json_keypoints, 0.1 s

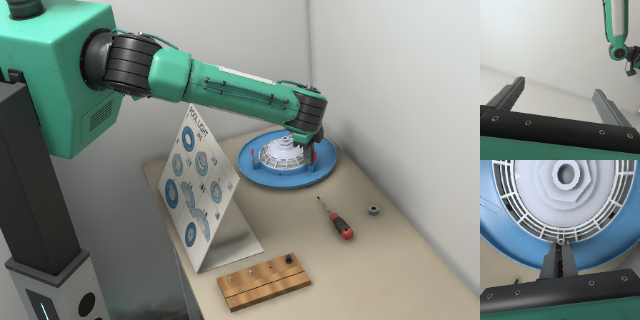R 593 -406 48, 0 0 -100, 100 -4 0, 8. L 412 -59 407, 57 -78 27, 14 -23 -96, 110. Base. Camera -864 -1083 1202, 69 44 -58, 47 -88 -10
{"right": {"points": [593.7, -405.6, 168.0, 579.4, -405.1, 48.1, 607.5, -406.2, 48.0]}, "left": {"points": [343.9, 33.8, 374.9, 421.6, -74.1, 344.1, 403.3, -44.8, 469.4]}, "base": [0.0, 0.0, 0.000]}

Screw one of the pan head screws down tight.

{"right": {"points": [596.2, -406.4, 168.6, 584.9, -400.0, 48.7, 606.8, -412.3, 48.6]}, "left": {"points": [343.7, 34.0, 375.1, 421.3, -73.9, 344.2, 403.1, -44.6, 469.5]}}
